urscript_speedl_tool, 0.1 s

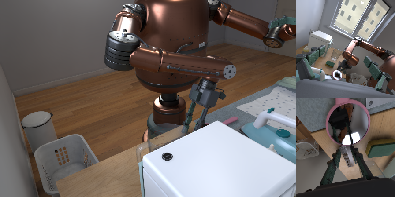R 135 536 729, -34 91 -22, 54 0 -84, 39. L 446 179 751, -91 7 -40, -41 -22 89, 138. Camera 561, -3 46 89, 100 6 0

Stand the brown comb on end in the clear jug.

speedl(in_tool([-0.016, -0.003, -0.035, 0.00, 0.00, 0.00]), a=5) # right
rq_move(204) # right
speedl(in_tool([0.000, 0.000, 0.000, 0.00, 0.00, 0.00]), a=5) # left
rq_move(0) # left
